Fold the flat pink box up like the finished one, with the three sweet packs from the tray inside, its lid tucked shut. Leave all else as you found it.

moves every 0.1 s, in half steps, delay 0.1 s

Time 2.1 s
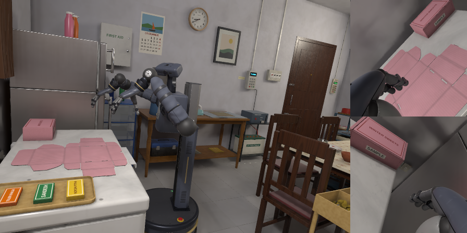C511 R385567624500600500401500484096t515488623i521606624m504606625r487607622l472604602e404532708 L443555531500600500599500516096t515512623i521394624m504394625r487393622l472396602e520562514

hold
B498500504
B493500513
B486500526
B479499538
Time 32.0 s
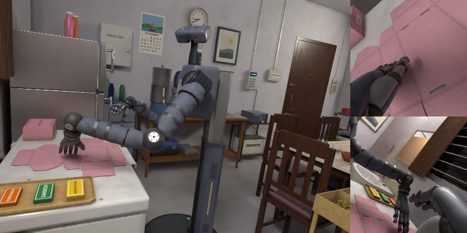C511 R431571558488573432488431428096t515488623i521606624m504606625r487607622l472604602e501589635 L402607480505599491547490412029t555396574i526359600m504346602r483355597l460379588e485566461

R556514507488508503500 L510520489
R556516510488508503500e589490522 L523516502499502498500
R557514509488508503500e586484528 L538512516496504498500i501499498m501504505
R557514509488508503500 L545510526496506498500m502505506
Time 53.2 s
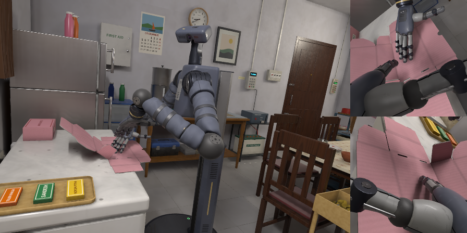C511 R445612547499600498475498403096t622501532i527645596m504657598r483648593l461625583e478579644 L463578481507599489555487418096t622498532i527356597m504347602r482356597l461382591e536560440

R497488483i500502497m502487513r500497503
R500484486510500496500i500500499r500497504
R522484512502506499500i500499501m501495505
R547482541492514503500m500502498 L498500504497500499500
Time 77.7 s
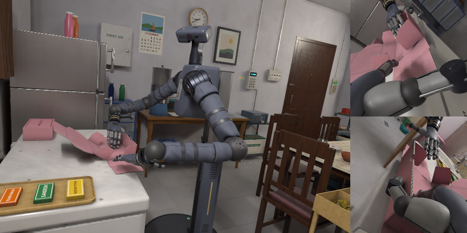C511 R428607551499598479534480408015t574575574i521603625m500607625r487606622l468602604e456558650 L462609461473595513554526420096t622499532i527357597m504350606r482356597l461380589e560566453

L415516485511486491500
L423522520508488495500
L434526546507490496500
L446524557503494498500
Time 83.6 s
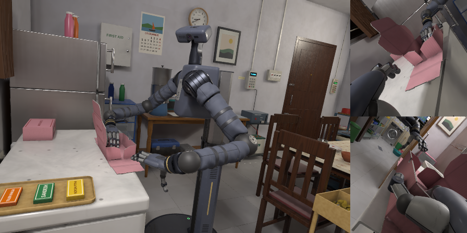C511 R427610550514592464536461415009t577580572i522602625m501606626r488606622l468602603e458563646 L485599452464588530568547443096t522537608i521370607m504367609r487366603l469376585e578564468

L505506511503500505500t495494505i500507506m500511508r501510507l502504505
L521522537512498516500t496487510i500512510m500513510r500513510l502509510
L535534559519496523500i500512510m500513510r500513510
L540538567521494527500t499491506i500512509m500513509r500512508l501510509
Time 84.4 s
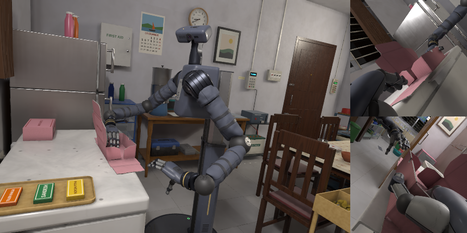C511 R427610550514592464536461415009t576581572i522602625m501606626r488606622l468602603e458563646 L495610472439565545552576460096t516520619i521394624m504395625r488393621l472394601e581572493

L493550526515500516500t500492504i500510500m500512500r500513500l500507504e481514493
L485550517511500514500t499489504i500511500m500512500r500511500l500504502e474516478
L486542511509500511500t500488503i500512500m500512500r500511500e477514479
L492522505t500490501i500512500m500511500r500512500l501506503e487508487
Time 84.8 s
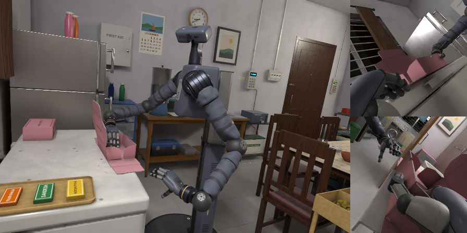C511 R427610550514592464536461415009t577580572i522602625m501606626r488606622l468602603e458563646 L494620478431551551541586470085t515510624i521410625m504411625r488408622l472403606e577575494

Lt500489500i500505500m500505500r500510500l501507503
Lt500488500i500504500m500504500r500505500l500507503
Lt500487500r500502500l500508501
L498500501500500500500t500497501l500508500
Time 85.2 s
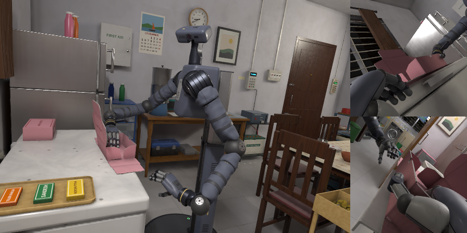C511 R427610550514592464536461415009t577581572i522602625m501606626r488606622l468602603e458563646 L493622479430550551540587471061t515495624i521419625m504419625r488419622l472410609e575576492

Lt500487500i500508499m500504499
L495500503t500496500i501500500m499500500
L482502513t500498499i500498500m500499500
L471502525t500501499
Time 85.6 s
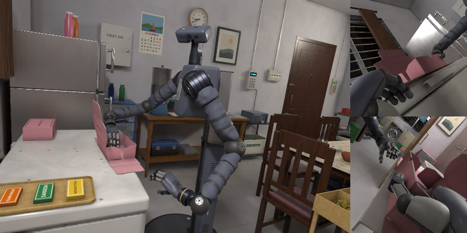C511 R427610550514592464536461415009t577580572i522602625m501606626r488606622l468602603e458563646 L493622479430550551540587471049t515486625i521423625m504421625r488419622l473417609e575576493

L464502530e497502502
L465504531t500499500e500498493
L467504530
L469498526500502500500e489510516
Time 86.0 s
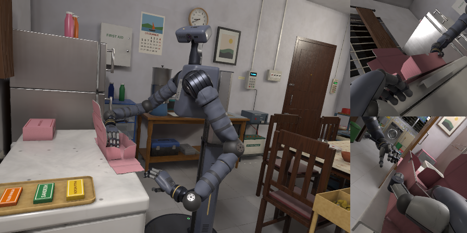C511 R427610550514592464536461415009t577580572i522602625m501606626r488606622l468602603e458563646 L485623486430550552540587470051t515486624i521420625m504420625r488419622l472417609e574577493

L479480516500508500500
L490460504500516500500
L497454499500520500500
L496452500500520500500
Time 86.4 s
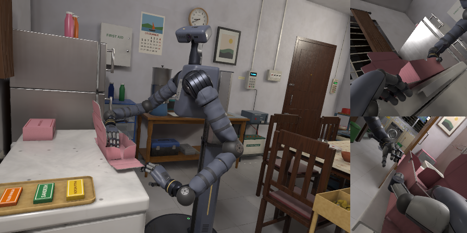C511 R427610550514592464536461415009t576581572i522602625m501606626r488606622l468602603e458563646 L482617489435550557537587467051t515486624i521420625m504420625r488420622l472417609e573577493

L494450502500520500500
L493448504500522500500
L493444507500524500500r499499500
L490442514502526499500
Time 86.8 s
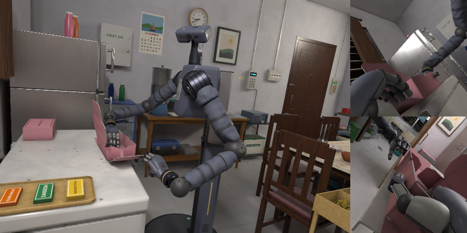C511 R427610550514592464536461415009t577580572i522602625m501606626r488606622l468602603e458563646 L482605490445550567531587461051t515486624i521420625m504420625r488420622l472417609e574575485

L485444521502524499500r499498500e491492459
L479448527500518500500
L473454536500512500500
L469462545501508502500r500498500
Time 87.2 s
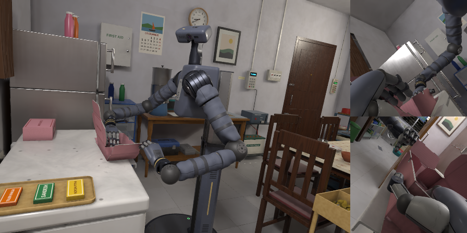C511 R427610550514592464536461415009t577580572i521602625m501606626r488606622l468602603e458563646 L479593496457550575525586456051t515486624i521420625m504420625r487419622l473418609e572574477

L468470551
L470478550l500499501
L472486546
L481496531r500501500l500498500
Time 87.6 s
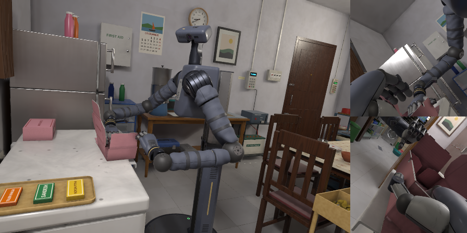C511 R427610550514592464536461415009t577580572i521602625m501606626r488606622l468602603e458563646 L472587507458550576523587456051t515486624i521420625m504420625r488418622l473418609e569576478

L509510487
L532524446l499498500e519482486
L542532431500496500500e523480483
L541534430497494502500
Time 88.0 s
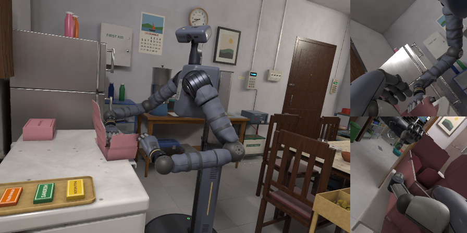C511 R427610550514592464536461415009t577580572i521602625m501606626r488606622l468602603e458563646 L476590502458550576524587456051t515486624i521420625m504420625r488419622l472416609e570575478

L538536429496490505500
L526534429497486507500l501501499
L496520434495478510500
L467504440491472515500
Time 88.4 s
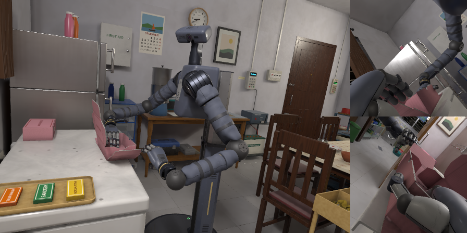C511 R427610550514592464536461415009t577580572i521602625m501606626r488606622l468602603e458563646 L482597486448549570524587457051t515486624i521420625m504420625r488419622l472417609e573573478

L452496445491468515500
L448496448491468515500e480516513
L447496450491468515500e478518514
L452496454492470514500e477520517
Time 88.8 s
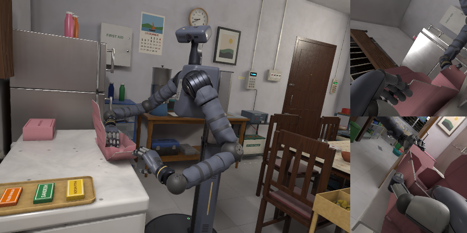C511 R427610550514592464536461415009t577580572i521602625m501606626r488606622l468602603e458563646 L471596473428546552524587456051t515486624i521420625m504420625r488419622l473417609e569577481

L471496473494482509500
hold
hold
hold
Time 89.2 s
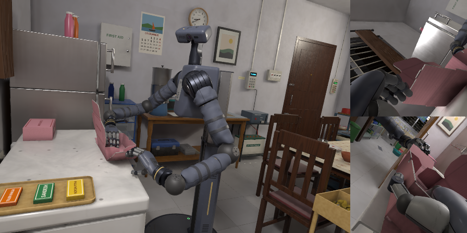C511 R427610550514592464536461415009t577580572i521602625m501606626r488606622l468602603e458563646 L466595468420543542524587456051t515486624i521420625m504420625r488419622l473417609e566580483

L478502514499490506500
L459500528495480510500
L457496541493478511500e502508544
L460494546495482510500e516496525
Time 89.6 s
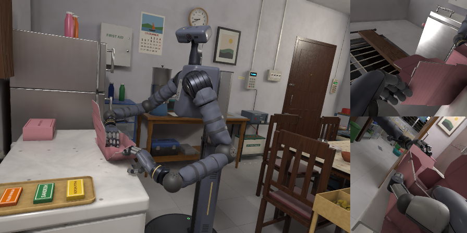C511 R427610550514592464536461415009t577580572i521602625m501606626r488606622l468602603e458563646 L460595472414540533523587456051t515486624i521420625m504420625r488419622l473417609e565582488

L466492547495484508500e514496522
L468492546497486507500e511498521
L470488542498492504500e508496509
L475484539m499500500e506498501
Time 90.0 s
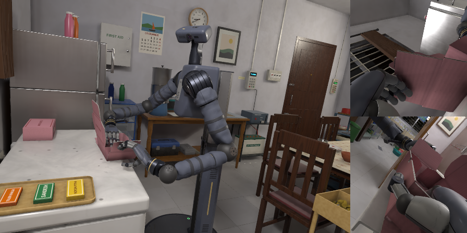C511 R427610550514592464536461415009t577580572i521602625m501606626r488606622l468602603e458563646 L453593482409535522523587456051t515486624i521420625m504420625r488419622l473417609e567581493

L477484538e505496492
L477484538500500500500e505496485
L477484538e500498493
L478484537e496504505
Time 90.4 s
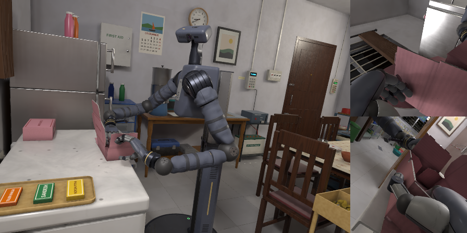C511 R427610550514592464536461415009t577580572i521602625m501606626r488606622l468602603e458563646 L448589490409536521524586456051t515486624i521421625m503420625r488419622l473417609e568580492

L479492534496500498500i501498500m501500500e491506513
L481500531491500496500
L484504527490500495500
L484506527490500495500i501497501
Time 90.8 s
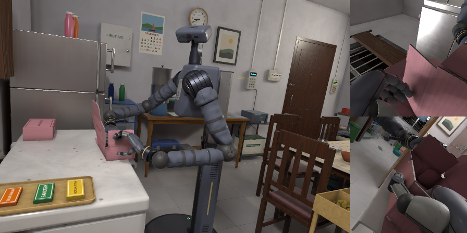C511 R427610550514592464536461415009t577580572i521602625m501606626r488606622l468602603e458563646 L444588497409538519525584452051t515486624i521421625m504420625r488419622l473417609e567581493

L481506531490500495500
L481506531487500491500
L486508523480500487500
L491508513472502485500
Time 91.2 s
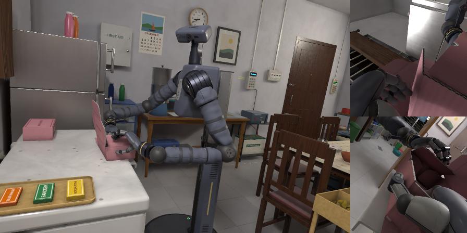C511 R427610550514592464536461415009t577580572i521602625m501606626r488606622l468602603e458563646 L441589503412545515530578445052t515486624i521418626m504420625r488419622l473417609e566581491

L493508507469502484500e495470394
L495506508470500483500e484460380
L495504508474500485500e480470416
L494504509476500489500i500501499e484496479
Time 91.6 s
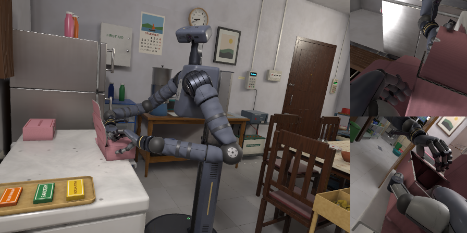C511 R427610550514592464536461415009t577580572i521602625m501606626r488606622l468602603e458563646 L440591504418557504538559429052t515486624i521418626m504420625r488419622l473417609e565575470

L494506509476500489500i500502499
L495508508473500487500
L494510506469500481500
L493512504469500481500i501501500
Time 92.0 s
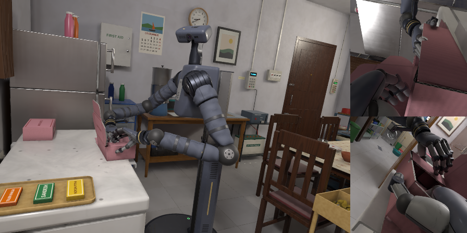C511 R427610550514592464536461415009t577580572i521602625m501606626r488606622l468602603e458563646 L439592506423564493542541419052t515486624i520419625m504420625r488419622l473417609e562578473

L493512504468500482500
L494512506468500482500i501501501
L495510503473500487500
L496506500485500491500
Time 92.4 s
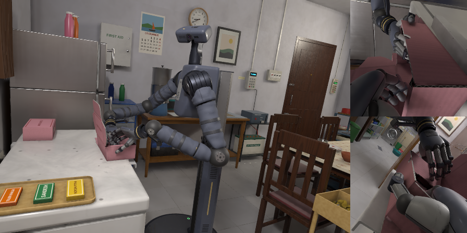C511 R427610550514592464536461415009t577580572i521602625m501606626r488606622l468602603e458563646 L439594506432570477546515413052t515486624i521419625m504420625r488419622l473417609e556584483

Li501502500
hold
hold
Li500501500
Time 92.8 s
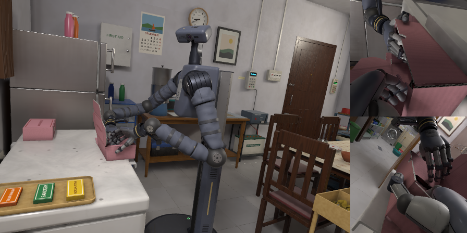C511 R427610550514592464536461415009t577580572i521602625m501606626r488606622l468602603e458563646 L439594506434571474546511412051t515486624i521420625m504420625r488419622l473417609e553585484

hold
Rt497500501i499506498m506501499 L500508496503500493500t500495500m500505500r500505500l500507500
Rt498499500i499507497m508501498 L502516492508502483500e484504489
Rt500498500i499507497m509501498 L503520489513504475500m500505500r500505500l500506500
Rt499498500i500503499m506499499 L505518490515504472500t500496500m500505500r500505500l500506500
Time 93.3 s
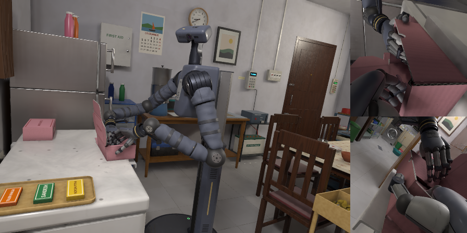C511 R427610551514592464536462415012t575580572i521607624m506607625r488606622l468602603e458563646 L439596506438575476547511412046t515483624i521420625m504423625r488423622l473423609e551586483

Rt500500501i500502500m500499501 L508514490515502472500i500501500m500505500r500505500l500506500
Rt501502499i500499500m496499501 L509512492514502470500t500496500m499500500r500505500l500506500
Rm495499502 L506512491513504473500t500497500r500505500l500505500
Ri500498501m494498501 L503508493508502483500t500497500r500505500l500505500
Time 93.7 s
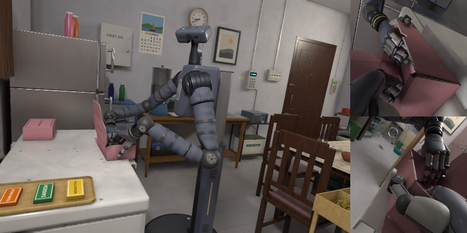C511 R427610551514593465536462415013t575579572i521608623m508608624r488606622l468602603e458563646 L442600504456589487547511412041t515479624i521421626m504426626r488428622l473430609e544586477

Rt501501499i500493503m492495502 Lt500496500m501501500r500501500l500505500
Rm492493502 Ll500504500
R499500498500500500500t500501500i500492502m495492502 L499500498500500500500t500496500l500504500
Ri500493502m500491502 Lt500496500m500501500l500504500
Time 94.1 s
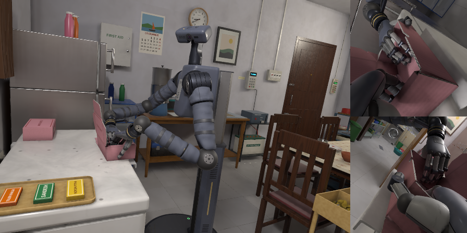C511 R427610551514593465536462415010t577581571i521605625m500608625r487606622l468602603e458563646 L443600504462592491547511412037t515475624i521421626m504424626r487429622l473436609e542586474

R498504501t498500501m505493501 Ll500504500
Rt500498500i500493502m508495499 Lt499497500l500499500
Rt502496500i500494502m508497498 Lt499497500
Rt504495500i500497501m508500498 Lt500497499i500502499m500502499r500499500l500488500
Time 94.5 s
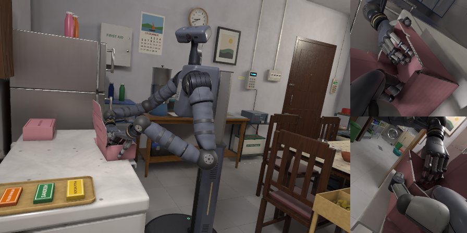C511 R427609550514592464536461415006t576581571i521601626m503603626r487606622l468602603e458563646 L443600504462592491547511412034t515472624i521421626m504425626r487430622l472438609e542586474

Rt500502501i500506498m498505500 Lt502483494i500510498m500506498
Rt498503501i500510496m494506501 L500504500501500497500t503470487i500518497m500510497r500501499
R501508502i500511496m495503501 L500504500503500493500t504465484i499519497m500511497r500502499
R500508500504498500500t495502501i500509496m498501500 L500502500506502491500t504471486m501509498r500502499l500501500
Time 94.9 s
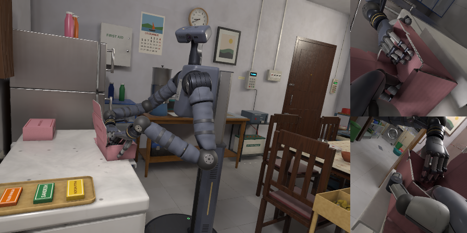C511 R427610551514592464536462415012t579579572i521605624m505606625r488606622l468602603e458563646 L443601503463592491547510412023t515465622i521427624m504428624r487429622l472427609e542585474

R502510499t498500501i500502499m499499500 L501504502506502491500t505472486i499515496m501510497r500504499l500503500
R502508499507500500500t501498500i500497501m500497500 L500504500506500491500t506473487i500516496m501511497
R502504499515500505500t503496500i500497502m501496501 L503506498505500497500m500511497l500502500
R500502500518500505500t501497499m502494501 L502508496504500500500t506473487i500516495m500511497r501503500l500502500
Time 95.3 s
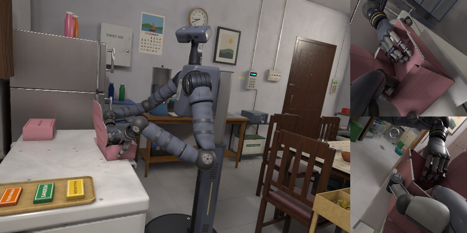C511 R427610551514593467537464414014t578578572i521607624m503608625r488606622l468602603e457563646 L443601503469595495547511413015t514460621i520430625m504431624r487431621l472429609e539585473

R500504500t498500500i500498501m502492503 L503508498i499517495m500512497l500502500
Rt494504500i500496502m502489504 Lr500504499l500502500
hold
R503510501t497508492i500499500m499497500 Lm501513496r500505499l500502500
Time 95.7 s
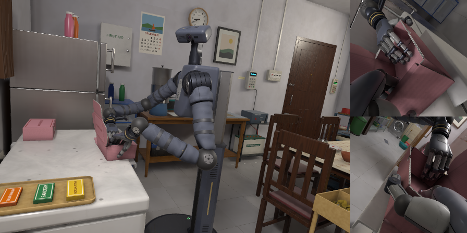C511 R426609551512595472538469413017t579576572i521606624m505608625r488606622l468602603e456561646 L443601502468595496547513413013t514459621i520430625m504431625r488431621l473431609e540585472

R502510499507500500500i500502499m499495499
R502510499i500503499
Rt498504496i501504499m500491501
Ri502505498m500489501
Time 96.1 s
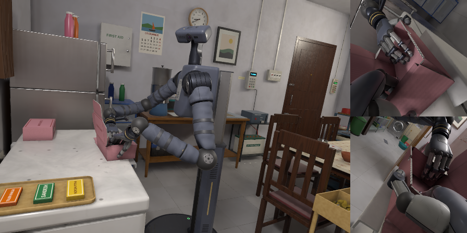C511 R427609551511595471538469413011t578581565i520606624m503609624r488606622l468602603e456561646 L443601502468595496547513413013t514459621i520430625m504431625r487432621l473433609e540585472

Rt497503499i502503499m501486503
hold
Rt496505495i499497501m502496502 Lt507475488i500517495r501505499l500499500
Rt497506493m502494503
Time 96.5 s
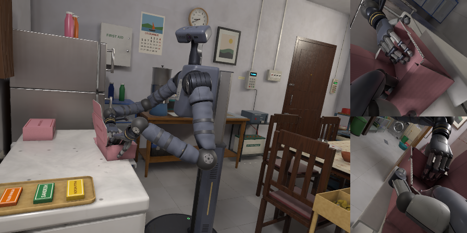C511 R427609551511595471538469413012t579582563i522609623m503608624r488606622l468602603e456561646 L444601502468595496547513413013t514459621i520430625m504431625r487432621l473433609e541585472

Ri499497501m503492504
Rt497505495i500498501m504491504 Lm500512496r500505499l500501500
Rt497504496i500495502m504488504
Rt496504496i500493502m504486502
